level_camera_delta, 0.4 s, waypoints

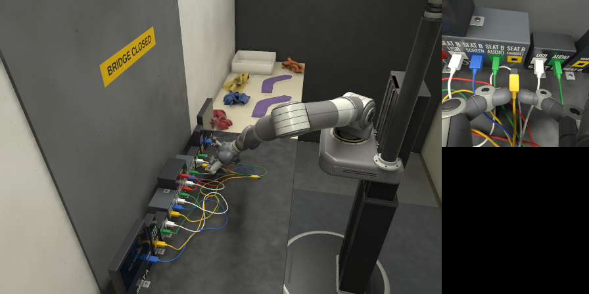R -88 978 1235, -69 69 23, 25 -7 97, 8, tips 0 -18 159, 30 122 159, 0 13 160, -30 126 155. Camera 1047, -2 58 82, 100 3 0

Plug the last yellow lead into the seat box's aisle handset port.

R489519503502503502492t500519487i500504496m500472480r500501500
